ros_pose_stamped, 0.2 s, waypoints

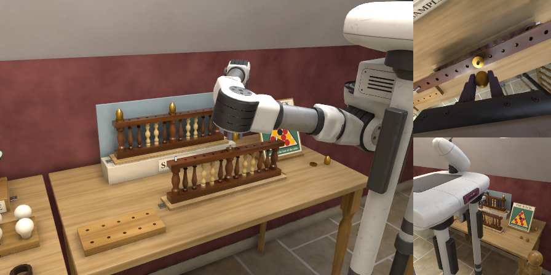R 641 58 217, 0 0 -100, -38 -93 0, 26. Base. Camera -121 853 635, 70 -61 -36, -65 -76 3
pose: {position: {x: 0.6406, y: 0.0584, z: 0.2167}, orientation: {x: 0.981, y: -0.193, z: 0.001, w: 0.000}}
gripper: {position: 0.0262}
base: {forward: 0.0000, left: 0.0000, turn_left: 0.000}

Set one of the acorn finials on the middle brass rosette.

pose: {position: {x: 0.6411, y: 0.0628, z: 0.2027}, orientation: {x: 0.985, y: -0.171, z: 0.001, w: 0.000}}
gripper: {position: 0.0000}
